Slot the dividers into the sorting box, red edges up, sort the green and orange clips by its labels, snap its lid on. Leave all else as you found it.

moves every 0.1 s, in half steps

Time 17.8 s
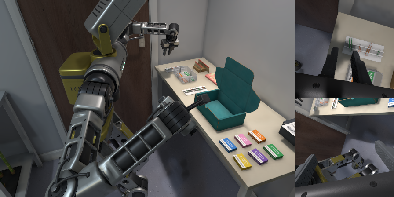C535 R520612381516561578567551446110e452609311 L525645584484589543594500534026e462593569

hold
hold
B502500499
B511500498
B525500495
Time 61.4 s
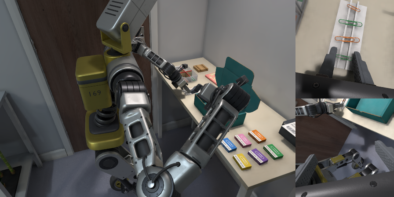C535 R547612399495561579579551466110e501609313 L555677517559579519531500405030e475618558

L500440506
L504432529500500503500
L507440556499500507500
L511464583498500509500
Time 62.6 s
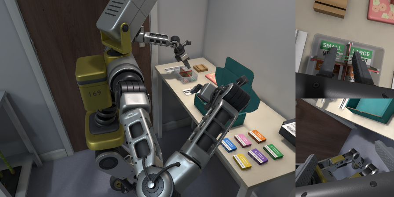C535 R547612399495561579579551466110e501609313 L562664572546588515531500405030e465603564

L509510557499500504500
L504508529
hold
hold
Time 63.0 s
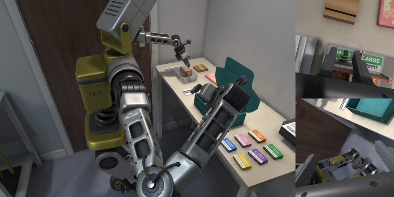C535 R547612399495561579579551466110e501609313 L563665577545588514531500405030e467604564

hold
L498518499
L498534499
L501544498
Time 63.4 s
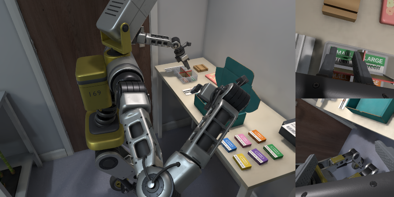C535 R547612399495561579579551466110e501609313 L563670577544588515531500405030e468605563

L501544498
L500540500
L500534500500500500510
L500522500500500500505
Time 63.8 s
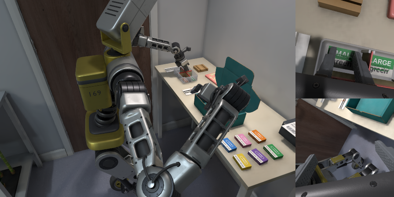C535 R547612399495561579579551466110e501609313 L563678577544589514531500405040e470608562

hold
hold
L500496500
L500478500
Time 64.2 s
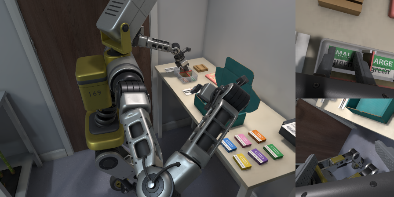C535 R547612399495561579579551466110e501609313 L563678577544589514531500405035e470609562

L500458500
L500440500
L499436492
L498454459503498497500
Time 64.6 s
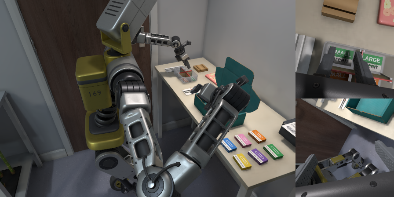C535 R547612399494561579579551466110e501609313 L563665575545588515532500405035e467605564

L495478422502496494525
L492490404502494491500
L492492401502492491500e500498500
L493496400504492493500e513502498
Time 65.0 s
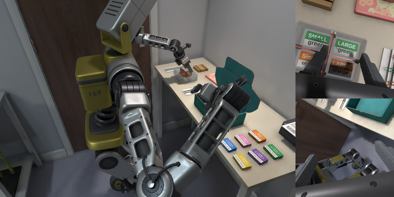C535 R547612399495561579579551466110e501609313 L561663555549585519536501407060e465604564

L494500400502494494500
L492504401502494494500
L494506403502492491500
L494510403502492491500
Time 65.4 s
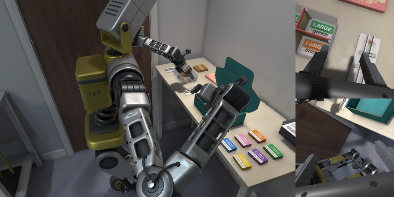C535 R547612399494561579579551466110e501609313 L560664533553581524541500409060e471608562

L493512407501494493500
L494512424501494496500
L497508445501496496500e537518481
L499506470
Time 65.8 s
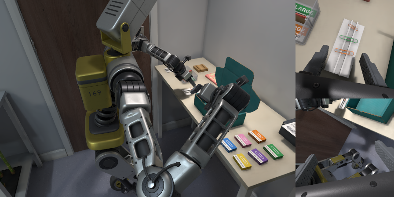C535 R547612399494561579579551466110e501609313 L559666518555579527544500410060e480614558

L499502492
hold
hold
L507518504
L516538509502500501500
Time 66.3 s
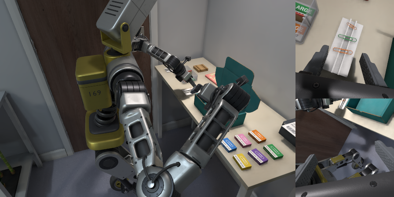C535 R547612399495561579579551466110e501609313 L559667518555579527544500410060e481615557

L519546508
L518544507
L513536506
L509526505
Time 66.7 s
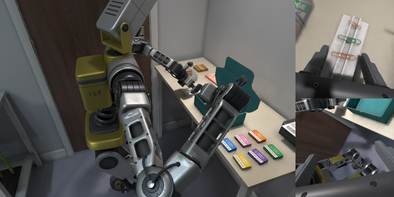C535 R547612399495561579579551466110e501609313 L563676520555579527544501410060e483619555

L505514504
hold
hold
L500500500500500500486
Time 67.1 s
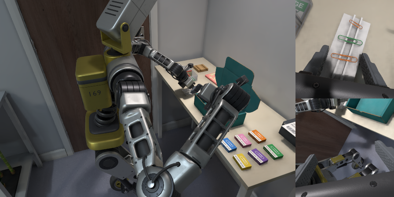C535 R547612399495561579579551466110e501609313 L563678520555579527544500410060e483619555

L500500500
hold
hold
L500494500
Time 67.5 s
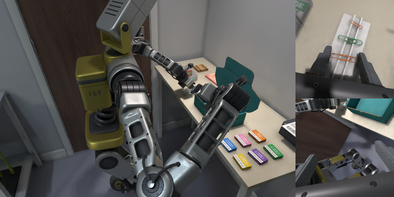C535 R547612399495561579579551466110e501609313 L563678520555579527544500410049e483619555

L500468500500500500496
L499442504
L495432525499502504500
L490438549495506509500
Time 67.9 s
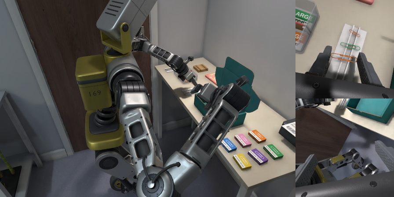C535 R547612399494561579579551466110e501609313 L563666524553580526543501410049e481615557

L482464574494510513500e446450533
L476488593494512516500e440456527
L475500600493512518500e439464522
L476502595493510518500
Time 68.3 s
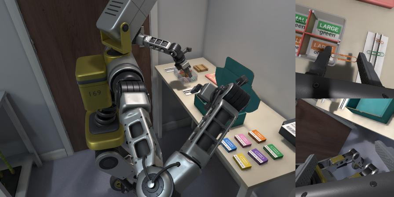C535 R547612399495561579579551466110e501609313 L558663544545588517535501406049e469605563

L481506578495508515500
L486510554497508510500
L492510528498504506500
hold
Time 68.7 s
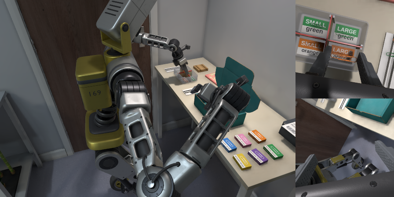C535 R547612399495561579579551466110e501609313 L555665554540591513531500405049e464603564

hold
hold
L500518500
L500536500
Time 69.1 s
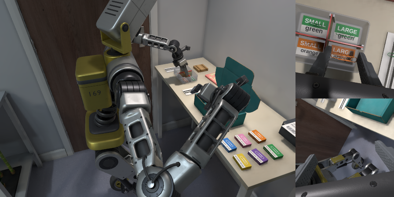C535 R547612399495561579579551466110e501609313 L555668554540591513531500405049e464604564

L498544499
L500538500500500500510
L500524500500500500503
hold
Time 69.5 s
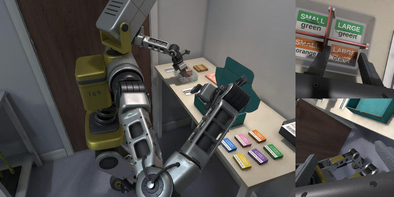C535 R547612399495561579579551466110e501609313 L555674553540591513531500405052e465606564

hold
L502492501
L500462500
L502436494500500497500
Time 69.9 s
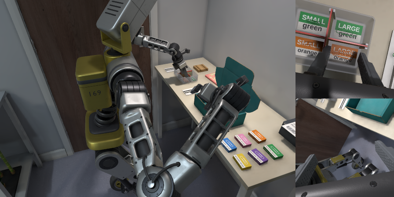C535 R547612399494561579579551466110e501609313 L555669554540591513531500405052e465605564

L513446464502498491500
L526472430505496488508
L534490414507494485500e546516489
L533498412506494484500e551518486
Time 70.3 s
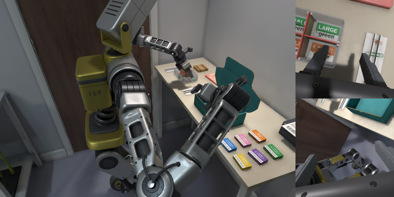C535 R547612399495561579579551466110e501609313 L561663539548586518534501406060e470606563

L531504414506494484500
L530508418506496484500
L525512434503496487500
L516510453502496491500
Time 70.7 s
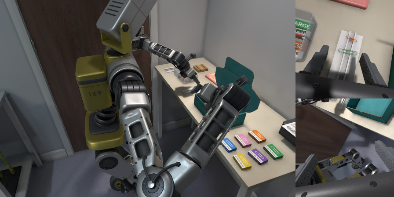C535 R547612399495561579579551466110e501609313 L566665523556580523538500407060e481612558

L508506475
L502502491501500498500
hold
hold
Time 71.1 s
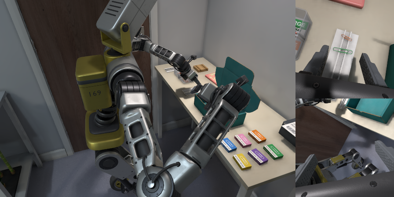C535 R547612399495561579579551466110e501609313 L567666521557579524538501407060e484614557

L509520505
L516538509
L518546507
L518544507
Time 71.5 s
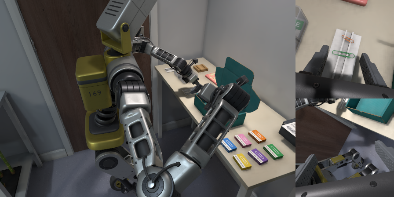C535 R547612399495561579579551466110e501609313 L570673522557579524538501407060e485617555

L513538506
L510526503
L504514501
L502504501
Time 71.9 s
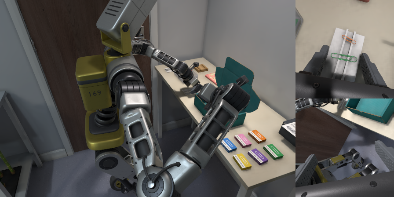C535 R547612399495561579579551466110e501609313 L572678523557579524538501407060e486619554

hold
L500498500498500499486
hold
hold
hold
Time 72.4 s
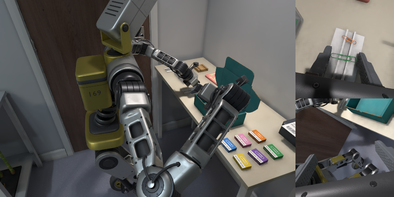C535 R547612399495561579579551466110e501609313 L572678523557579523538500407049e485619554

L500496500500500500496
L500470500e502480507
L500440506
L498432527498502506500
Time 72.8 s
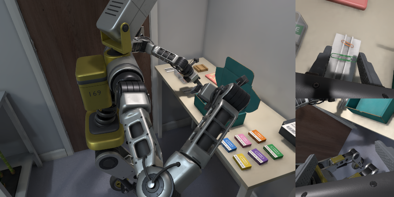C535 R547612399495561579579551466110e501609313 L572670524557579523538500407049e485616555

L494440553497504510500
L491464579495506515500
L489488596494506516500
L487500605493506518500
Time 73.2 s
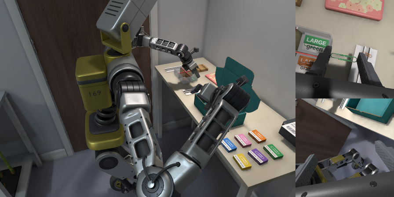C535 R547612399495561579579551466110e501609313 L570663542549586517534500406049e478608560

L487502602494506519500
L489506580495504515500
L493510554497502510500
L497508529
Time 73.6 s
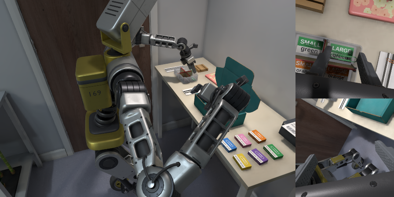C535 R547612399495561579579551466110e501609313 L568665558540591513531500405049e475606562

L498504509
hold
hold
L501518498
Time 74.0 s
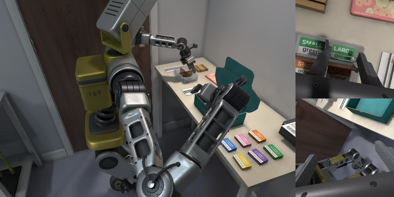C535 R547612399495561579579551466110e501609313 L568665558540591513531500405049e475606562

L503536497
L501544498
L501540498500500500510
L500524500500502500503
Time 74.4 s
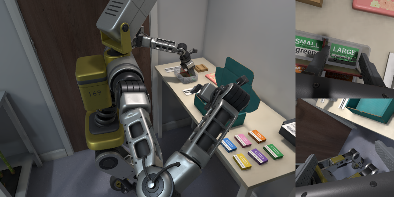C535 R547612399495561579579551466110e501609313 L568673557540591513531500405056e476609561

L500502500
L500468500500500500500e499482504
L502436494
L510444464501506493500
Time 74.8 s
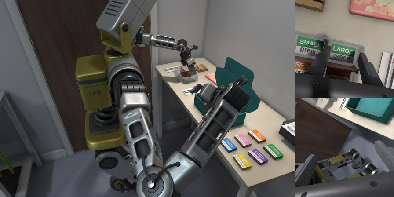C535 R547612399495561579579551466110e501609313 L568665556541590513530500405052e476606561

L516472429503514487495
L519490413504518483500
L521498410503518481500
L520506412501518483500
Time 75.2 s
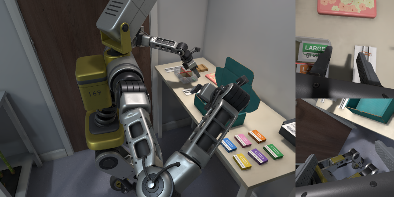C535 R547612399494561579579551466110e501609313 L573664538554584509518499402047e477607561

L518510418503516484500
L513510435503514487500
L511508454502510491500
L505506475e508502497
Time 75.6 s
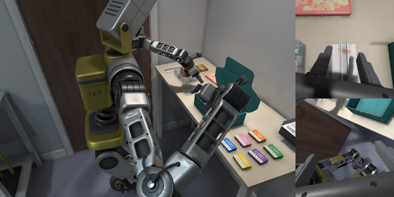C535 R547612399495561579579551466110e501609313 L575666525561579506509500400047e480611559

Le503496500
hold
L500502500
L501504498500500500494
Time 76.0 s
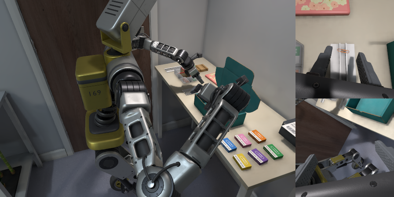C535 R547612399495561579579551466110e501609313 L575666525561579506509500400047e481611558

L507520501
L516536503
L520546501
L519546503
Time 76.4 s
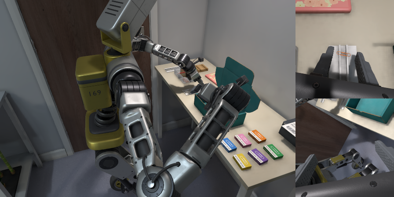C535 R547612399495561579579551466110e501609313 L579674525561579506509500400041e483614556

L514536502
L510524501
L506514500
hold
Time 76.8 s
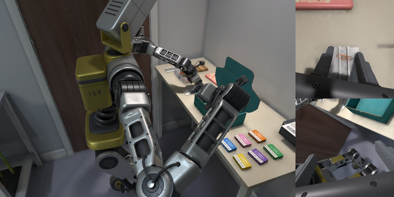C535 R547612399495561579579551466110e501609313 L581678525561579506509500400041e485617555

hold
L500498500498500499486
hold
hold
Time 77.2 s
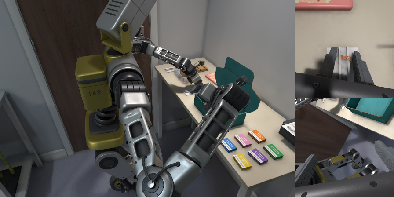C535 R547612399495561579579551466110e501609313 L581678525561579505509500400030e485617555

hold
L499496502
L499472502500500500496
L499444504
L489432519500498503500e487462518
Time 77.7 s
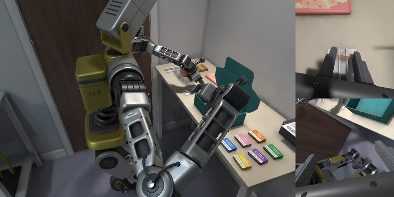C535 R547612399494561579579551466110e501609313 L581672526562579505509500400030e484615556

L475438539500494506500e471458525
L460462563499492507500
L450486581498490509500
L444500587498488509500
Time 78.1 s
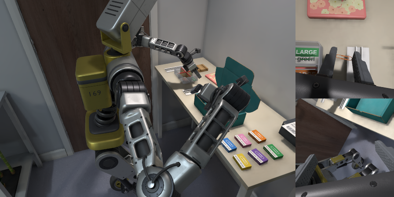C535 R547612399494561579579551466110e501609313 L572663538557582508515500401030e475607561

L444502587498488509500
L444502587498488509500
L445500589498488509500
L445500589499488510500
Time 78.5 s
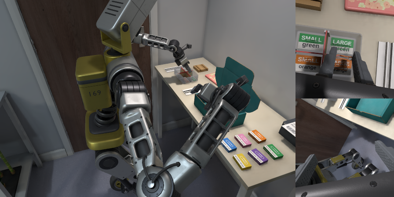C535 R547612399495561579579551466110e501609313 L560663557551585512524499403030e463603564

L447502584499488510500
L458506564499490507500
L471510543499492504500
L485508524
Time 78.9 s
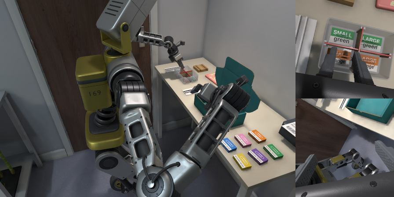C535 R547612399495561579579551466110e501609313 L551665572545588514531500405030e456601565

hold
hold
hold
L503518500
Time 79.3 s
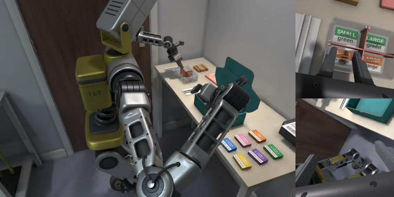C535 R547612399495561579579551466110e501609313 L550665573545588515531500405030e455600565

L504534498499502502500
L503542497
L501542498500500500500
L500542500
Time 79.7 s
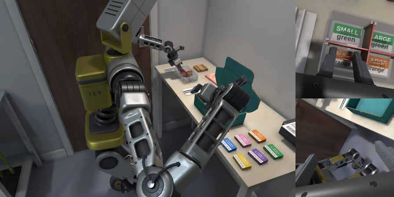C535 R547612399495561579579551466110e501609313 L551674572544588514531500405030e458603565

L500536500500500500510
L500522500500500500505
hold
hold
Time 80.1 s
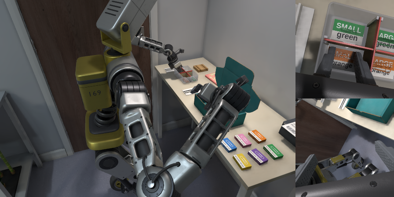C535 R547612399495561579579551466110e501609313 L551678572545588514531500405035e459605564

L500494500
L500478500
L500458500
L500442500
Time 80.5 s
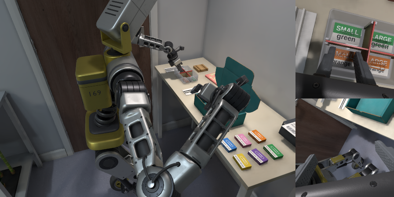C535 R547612399495561579579551466110e501609313 L551672572545588514531500405035e458603565

L507436498e495478503
L543448492502500494500
L581466485505498488527
L598480478505498488500
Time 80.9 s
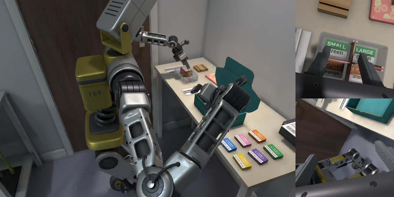C535 R547612399495561579579551466110e501609313 L563662570549586516532500405062e462602565

L599482477506498487500
L597486472505498485500
L598490468505498485500
L598494465506498487500
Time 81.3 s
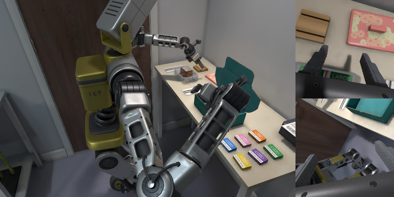C535 R547612399495561579579551466110e501609313 L584660564557580520533500406062e479607560

L595500463505498488500
L592504460503498487500e575512459
L588506459503498487500
L571504466503498490500
